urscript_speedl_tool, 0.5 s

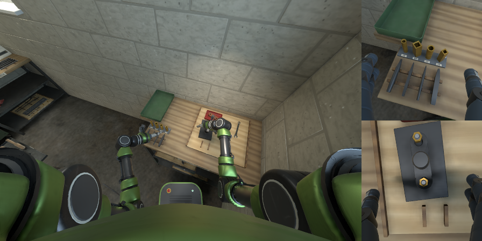R 209 847 449, 8 96 27, 94 1 -33, 126, tips 0 -76 146, 12 74 146, -12 74 146. L -219 780 399, 13 67 73, 98 0 -17, 126, tips 0 76 146, 12 -74 147, -12 -74 147. Base. Head 0 58. Camera 967, 0 85 53, 100 0 0

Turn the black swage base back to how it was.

speedl(in_tool([-0.033, 0.036, -0.095, 0.37, 0.75, -0.62]), a=5) # right
rq_move(1) # right
set_thumb([0.000, 0.000, 0.000]) # right
set_index([0.000, 0.000, 0.000]) # right
set_middle([0.000, 0.000, 0.000]) # right
speedl(in_tool([0.000, 0.000, 0.000, 0.00, 0.00, 0.00]), a=5) # left
rq_move(0) # left
set_thumb([0.000, -0.002, 0.000]) # left
set_index([0.000, 0.000, 0.000]) # left
set_middle([0.000, 0.000, 0.000]) # left
set_base([0.000, 0.000, -0.002])
set_head([0.00, 0.00])
